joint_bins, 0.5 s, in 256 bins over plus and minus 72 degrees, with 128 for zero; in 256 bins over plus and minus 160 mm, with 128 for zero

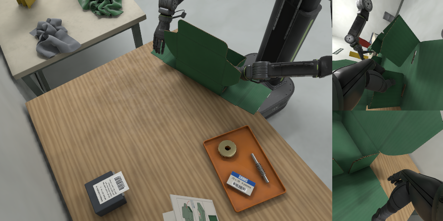R joints 35 26 -34 80 46 -62 -16, 597 -156 840, 3 -2 -100, 78 62 1, 81, tips 12 -11 103, 18 88 104, 3 90 105, -10 91 102, -24 88 86. L joints 36 58 -65 102 90 -31 -76, 477 173 824, 44 -10 -89, 1 99 -10, 0, tips 21 -37 103, 17 -45 105, 4 -39 103, -9 -35 100, -23 -48 91. Torso joints 754. Base. Camera 1035 694 1872, -21 -45 -87, -85 52 -6

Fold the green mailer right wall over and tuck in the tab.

137 120 125 116 118 120 140 255 128 128 128 128 128 128 128 128 128 128 128 128 128 128 128 128 128 128 128 128 128 128 0 128 128 128 128 128 128 128 128 128 128 128 128 128 128 128 128 128 128 128
